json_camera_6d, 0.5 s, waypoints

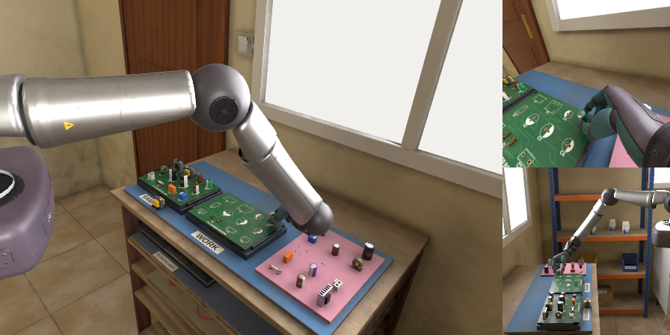R 62 137 944, -58 46 68, 50 -45 74, 5, tips 15 31 124, 16 60 126, 6 44 67, -10 42 59, -22 41 54. Camera 1407, 6 -89 -45
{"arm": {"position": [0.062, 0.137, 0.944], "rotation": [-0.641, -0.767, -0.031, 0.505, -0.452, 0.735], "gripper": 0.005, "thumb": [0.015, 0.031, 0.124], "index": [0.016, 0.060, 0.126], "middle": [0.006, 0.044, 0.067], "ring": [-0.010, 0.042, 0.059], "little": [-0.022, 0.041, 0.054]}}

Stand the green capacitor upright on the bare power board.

{"arm": {"position": [0.063, 0.141, 0.945], "rotation": [-0.633, -0.774, -0.010, 0.518, -0.432, 0.738], "gripper": 0.000, "thumb": [0.016, 0.037, 0.123], "index": [0.017, 0.054, 0.124], "middle": [0.006, 0.044, 0.067], "ring": [-0.010, 0.042, 0.059], "little": [-0.021, 0.041, 0.054]}}
